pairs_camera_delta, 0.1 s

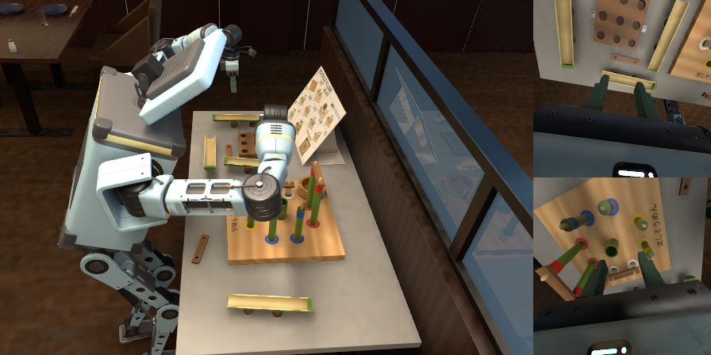R 16 -22 1460, -5 77 63, -100 -7 0, 50. L -135 -368 1796, 1 79 61, 9 61 -79, 42. Base. Camera 1193, 5 -77 -64

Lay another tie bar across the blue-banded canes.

R: position x=-4 y=+0 z=-4 rotation rx=+0.3 ry=+0.3 rz=-0.4 | L: position x=-4 y=+0 z=-4 rotation rx=+0.2 ry=+0.2 rz=-0.2 | base forward=-41 left=-24 turn_left=+0.3
